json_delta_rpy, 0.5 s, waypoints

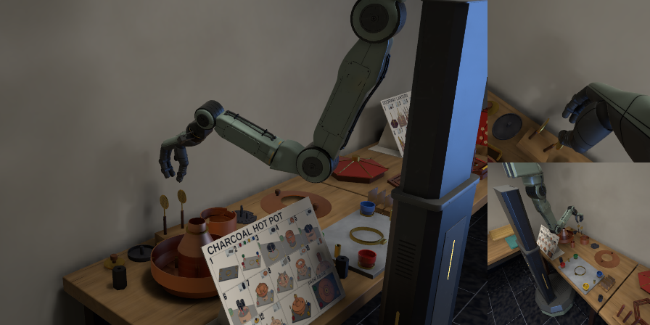R 656 154 251, 8 -1 -100, 100 -1 8, 26, tips 20 34 148, 31 79 150, 8 79 150, -13 48 80. Base. Camera -568 1225 872, 62 -71 -34, -75 -66 2

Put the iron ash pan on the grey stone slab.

{"arm": {"position": {"x": 21.6, "y": 102.1, "z": -78.2}, "rotation": {"roll": 0.7, "pitch": -1.2, "yaw": 4.4}, "grip": 0.23, "thumb": {"thumb_x": 0.1, "thumb_y": -0.2, "thumb_z": 0.1}, "index": {"index_x": 0.0, "index_y": 0.5, "index_z": -0.7}, "middle": {"middle_x": 0.0, "middle_y": 0.3, "middle_z": -0.7}, "ring": {"ring_x": 0.8, "ring_y": 0.0, "ring_z": 0.1}}}
